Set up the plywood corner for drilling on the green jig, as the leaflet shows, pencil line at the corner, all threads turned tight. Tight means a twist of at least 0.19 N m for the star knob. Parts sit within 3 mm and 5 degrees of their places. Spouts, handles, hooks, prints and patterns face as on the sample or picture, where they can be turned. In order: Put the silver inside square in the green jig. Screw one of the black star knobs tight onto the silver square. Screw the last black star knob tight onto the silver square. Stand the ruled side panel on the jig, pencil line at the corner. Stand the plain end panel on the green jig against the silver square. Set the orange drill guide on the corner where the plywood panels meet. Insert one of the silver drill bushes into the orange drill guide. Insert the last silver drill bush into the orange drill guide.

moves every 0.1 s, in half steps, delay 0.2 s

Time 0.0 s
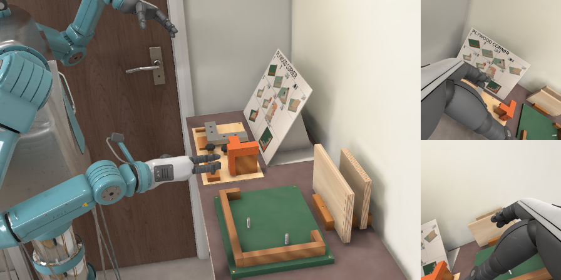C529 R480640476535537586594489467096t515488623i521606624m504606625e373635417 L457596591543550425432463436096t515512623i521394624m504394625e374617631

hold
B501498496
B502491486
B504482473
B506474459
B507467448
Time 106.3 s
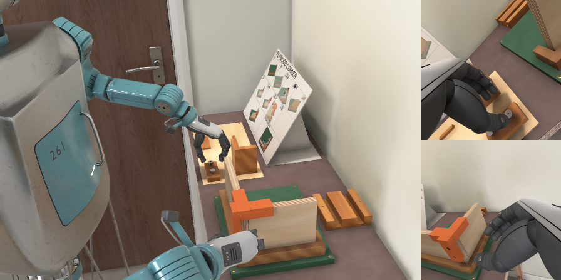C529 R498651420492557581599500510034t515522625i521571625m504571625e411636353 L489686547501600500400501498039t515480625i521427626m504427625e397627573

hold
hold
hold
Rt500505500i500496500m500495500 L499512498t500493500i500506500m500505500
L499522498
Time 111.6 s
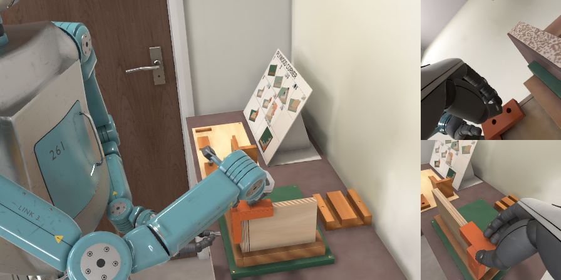C529 R506656456463585539582509557022t515527624i521566625m505563623e447624381 L488680455599500512488500599001t514461624i520451624m504438626e416651536

Rm499506504
Rm499507504 Lm503517492
Rm499508505
Rm498509505 L504502502
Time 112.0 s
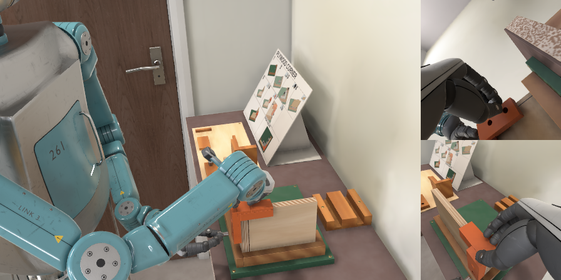C529 R506656457464585539582509557022t515527624i521566625m505562622e447624382 L490680455599500511489500599000t515460624i521451624m502439625e417651537

Rm498510506 L507504505501504502500i499503499m500514493
Rm498511506 L509504505501506504500
Rm498511506 L509504505501506504500m500516492
Rm498512506 L511502504m501518491
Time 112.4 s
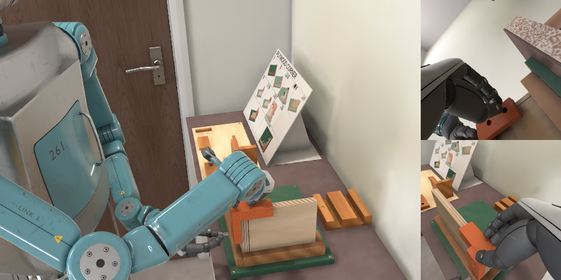C529 R506656457464585539582509557022t515527624i521566625m504563623e447624381 L491680455600500509491500600001t515460624i521451624m504438626e418651538

Rm498513506 L514502504
R496520495m498514506 L515502503
Rm498515506 L514500501
L517498502
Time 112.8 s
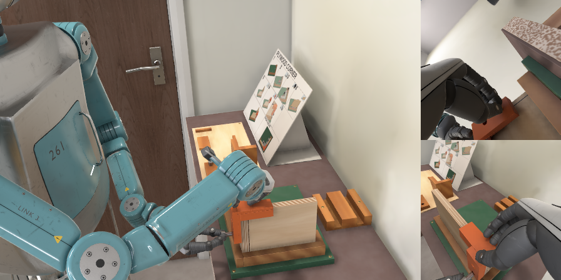C529 R506656456464585539582509557022t515527624i521566625m504563624e447624381 L493681456600502507493499600001t515461624i521451624m503439626e419650539

Rm499515506 L521498504
L522498505
Rm499515505
Li500502498m502516492
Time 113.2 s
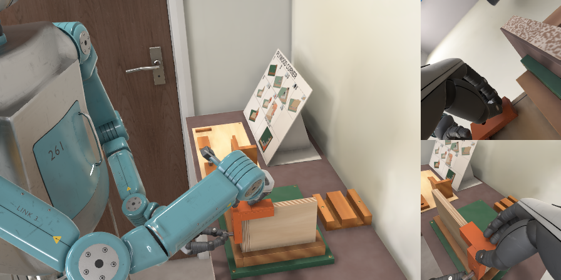C529 R506656456465585539582508556023t515527624i521566625m504565625e447624381 L493681456600502507493499600000t514461624i521452624m503439625e420650539

Rm498515505
Li500502499m501515493
L518500503
L515502503
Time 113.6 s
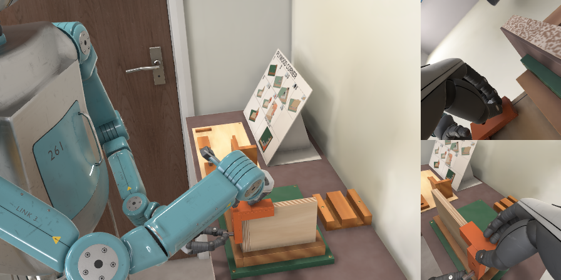C529 R506656456465585539582508556023t515527624i521566625m504566625e447624381 L494680456600502506494499600001t514461624i521452623m505439625e420650539

L511500501i499502500m501517492
Rm498516505 L507500502
L504500502
L503500500
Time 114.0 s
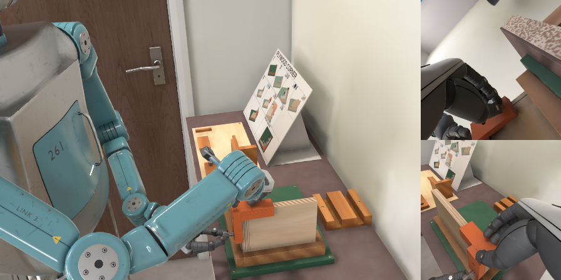C529 R506656456465585539582508556023t515527624i521566625m504565625e447624381 L493681456600502507493499600001t514461624i521452624m504439625e419650539

L500500500
Rm498517505
hold
hold
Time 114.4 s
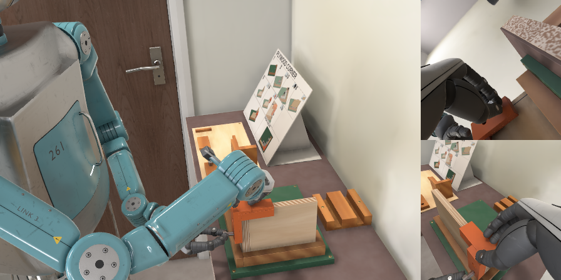C529 R506656456464585539582508556023t515527624i521566625m504565625e447624381 L493680456600502507493499600001t514461624i521451624m504439625e419650539

Rm498518505
hold
L504502499
hold
Rm498519505
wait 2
L504500502
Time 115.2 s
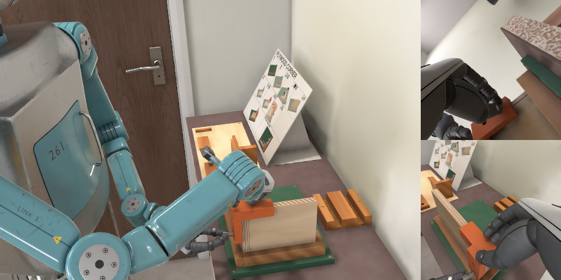C529 R506656456464585539582508556023t515527624i521566625m504566625e447624381 L493681456600502507493499600001t514461624i521451624m504439625e419650539

L507502502
Rm498520505 L510502502
L513502503
hold
hold
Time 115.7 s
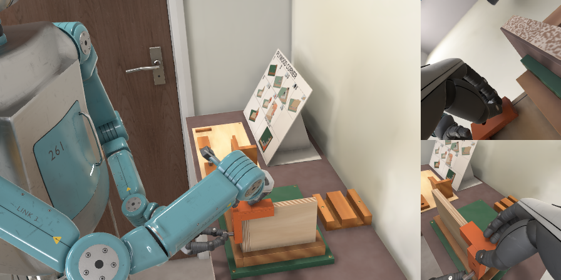C529 R506656456464585539582508556024t515527624i521566625m504566625e447624381 L493681456600502507493499600001t514461624i521451624m504439625e419650539

L510500502
Rm498519506 L507502502
hold
L507502505
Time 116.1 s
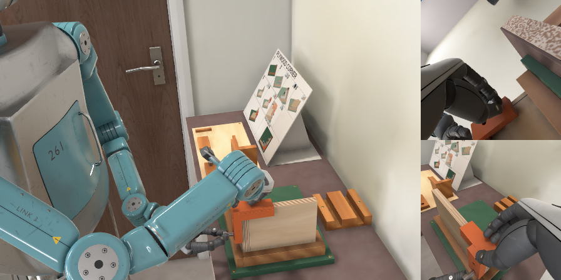C529 R506656456464585539582508556024t515527624i521566625m504566625e447624381 L493681456600502507493499600001t514461624i521451624m504439625e419650539

L505500503
L506498501
L504500499
L503502497
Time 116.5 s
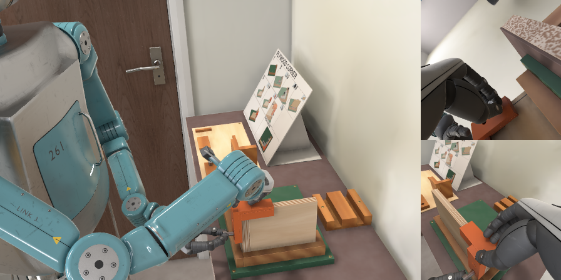C529 R506656456464585539582508556024t515527624i521566625m504566625e447624381 L493680456600502507493499600001t514461624i521451624m504439625e419650539

L505504496
L507502502
L510500502
Rm498520505 L510500502
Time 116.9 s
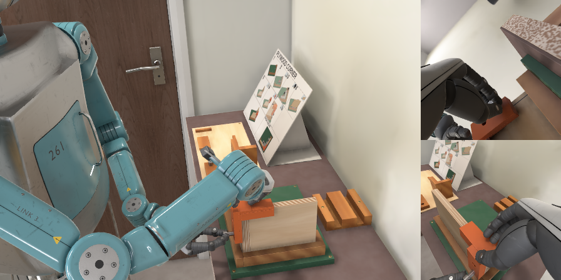C529 R506656456464585539582508556024t515527624i521566625m504566625e447624381 L494680456600502507493499600001t514461624i521451624m504439625e419650539

L513500503
Rm498521505
L511502501
L513502503
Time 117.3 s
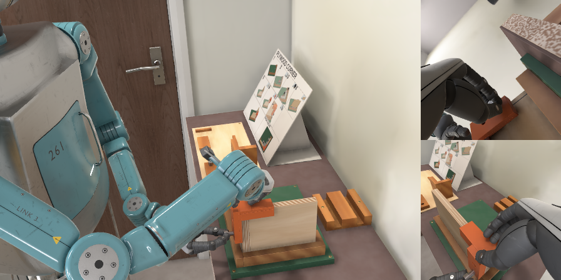C529 R506656456464585539582508556024t515527624i521566625m504566625e447624381 L494680456600502507493499600001t514461624i521451624m504439625e420650539

L515500503
L515500503499500498500
L515500503
L515500503
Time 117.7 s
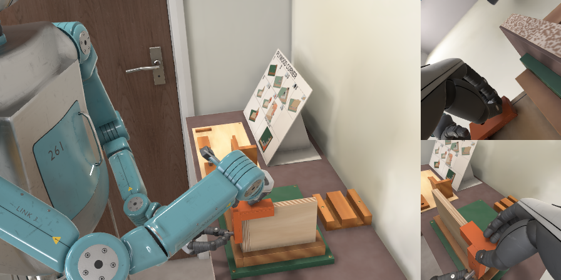C529 R506656456464585539582508556024t515527624i521566625m504567625e447624381 L495680456600501507493500600001t514461624i521451624m504439625e420650539

L515500503
L518500503499498498500
hold
Rm498520505 L518500503
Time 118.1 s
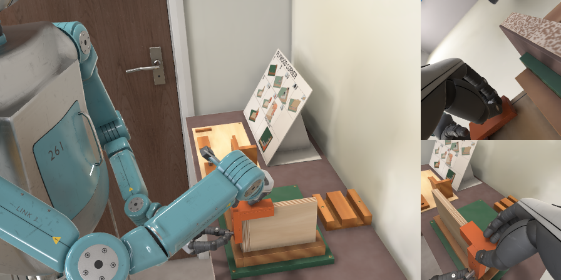C529 R506655456464585539582508556024t515527624i521566625m504567625e447624381 L495681456600501507493500600001t514461624i521451624m504439625e421650539

L519500505500498497500
hold
L518500503500500497500m501515493
L517500505
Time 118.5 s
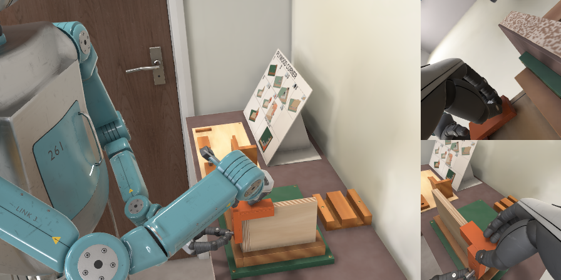C529 R506655456464585539582508556024t515527624i521566625m504567625e447624381 L495681456600499507493500600001t514461624i521451624m504439625e421650538

Lm501517492
Rm498519505 L518500503500498497500
hold
hold
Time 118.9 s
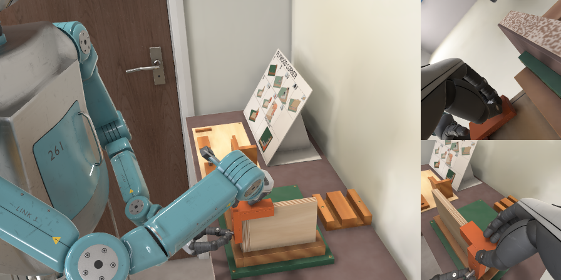C529 R506655456464585539582508556024t515527624i521566625m504567625e447624381 L495681456600498507493500600000t514461624i521451624m503439625e422650538

L518498506499500498500
L518498506500500497500
hold
L515500503
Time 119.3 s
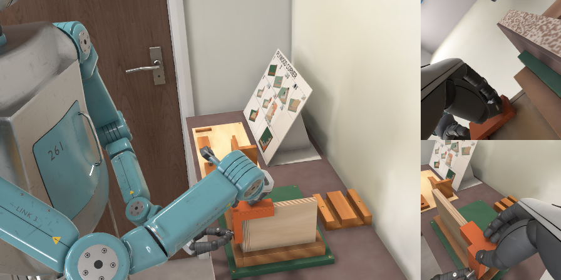C529 R506655456464585539582508556024t515527624i521566625m504567625e447624381 L495681456600496506494500600000t515461624i521451624m502439625e422650538

hold
L514498504
L513498503
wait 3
L511500504
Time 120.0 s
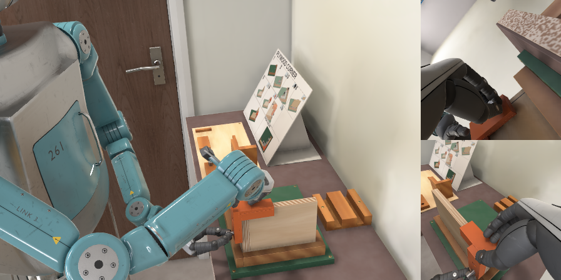C529 R506656456464585539582508556024t515527624i521566625m504567625e447624381 L495681456600496507493500600000t515461624i521451624m502439625e422650538

hold
L514500504
R504502502500500500500 L503502500
Rm498518505
hold
Rm499509502
Rm499507502
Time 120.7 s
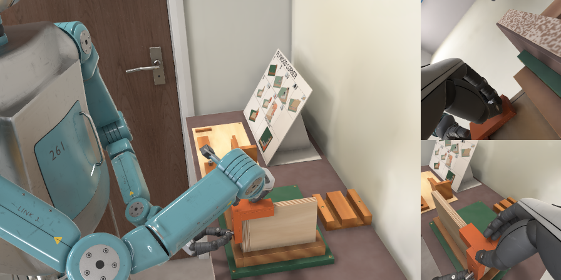C529 R507655456465585539582507556028t515527624i521566625m504575628e447624381 L495681456600496507493500600001t515461624i521451624m502439625e422650538

Rm499505501 Lt500484494m502515493
Rm499504501 Lt500493497i500501499m501507497
Rm499502501 Lt500501500i500499500m500500501
Rm499500500 Lm500499500
Rm500499500 Lt500501500i500498500m500498500
Rm500497499 Lt500502500i500497500m500498499
Rm500496499 Lt500504500i500495501m500497500
Rm500495499 Lt501510500i500482501m501491499
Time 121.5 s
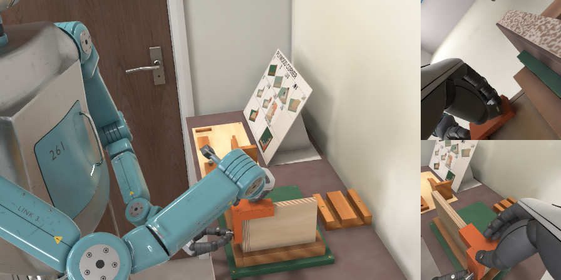C529 R507655456465585540582507556028t515527624i521566625m504574628e447624381 L496681456600496507493500600004t514463624i521450624m502437626e422650538

Rm500495499 Lt501515500i500473500m501484499
Rm500496499 Li500472499m502487499
Li500488500m501495500
Rm500498500 Li500500501m501503501
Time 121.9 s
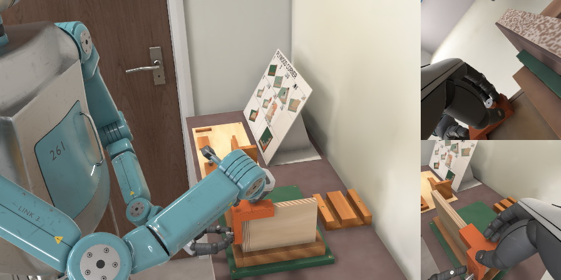C529 R507655456465585539582508556025t515527624i521566625m504568626e447624381 L496681456600496507493500600033t515475624i521430624m503424625e422650538

Li500506502m500505501
L492500499500498503500
L482500497499496506500i500502500m500502500
L480498491501494507500
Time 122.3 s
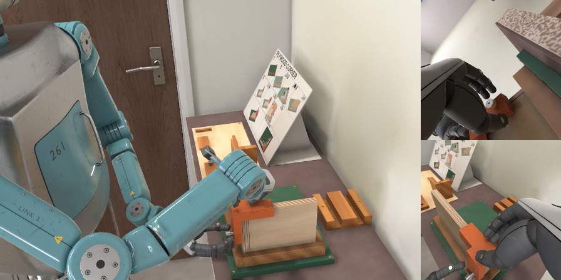C529 R507655456465585539582508556024t515527624i521566625m504566625e447624381 L496681456600496507493500600039t515479624i521425626m504425625e421650538

L482496484501494504500
L489492473500496503500
Rm499501500 L499490467
L505492468
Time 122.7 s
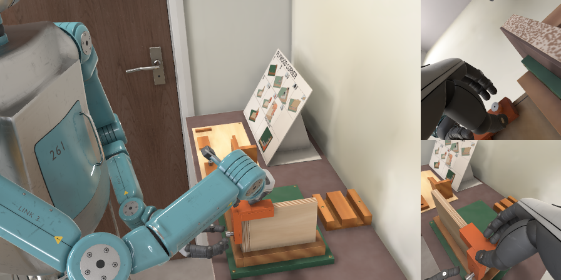C529 R507655456465585539582508556024t515527624i521566625m504565625e447624381 L492680454599500511489500599038t515479624i521427625m504426625e417652535

L510494474
Rm500501500 L514494486
L516496497
L518498503t500500501
